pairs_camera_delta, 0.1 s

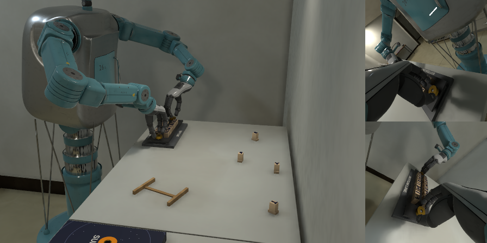R -93 39 1461, 7 90 43, 53 -40 75, 28, tips 15 25 125, 24 68 125, 7 68 125. L -41 -34 1669, -9 97 21, 61 -11 79, 27, tips 15 -26 124, 23 -68 125, 6 -69 125. Base. Camera 564, 0 -95 -32

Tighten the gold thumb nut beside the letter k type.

R: position x=+2 y=-1 z=-1 rotation rx=+0.4 ry=-14.2 rz=-4.8 grip=-1 thumb thumb_x=+0 thumb_y=+0 thumb_z=+0 index index_x=+0 index_y=+0 index_z=+0 middle middle_x=+0 middle_y=+0 middle_z=+0 | L: position x=-1 y=+0 z=+0 rotation rx=+0.0 ry=-14.6 rz=-5.0 grip=+1 thumb thumb_x=+0 thumb_y=+1 thumb_z=+1 index index_x=+0 index_y=+0 index_z=+0 middle middle_x=+0 middle_y=+1 middle_z=+0 | base forward=+0 left=+0 turn_left=+0.0
